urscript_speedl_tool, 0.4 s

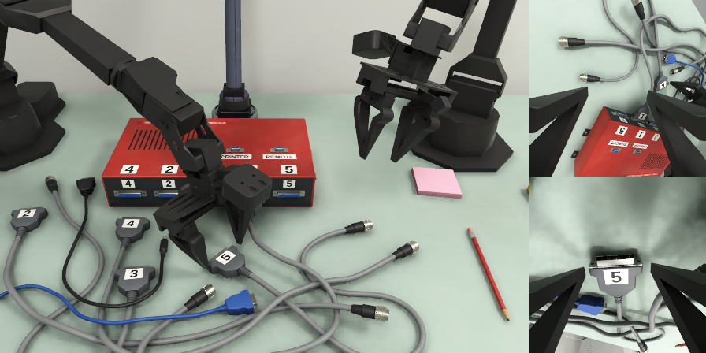R -56 454 440, 22 96 -19, 64 0 77, 66. L 159 312 489, -30 93 -20, -83 -36 -43, 59. Camera 480, 1 59 81, 100 -1 0

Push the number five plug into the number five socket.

speedl(in_tool([0.009, -0.002, 0.027, 0.00, 0.03, 0.00]), a=5) # right
rq_move(0) # right
speedl(in_tool([0.000, 0.000, 0.000, 0.00, 0.00, 0.00]), a=5) # left
rq_move(26) # left
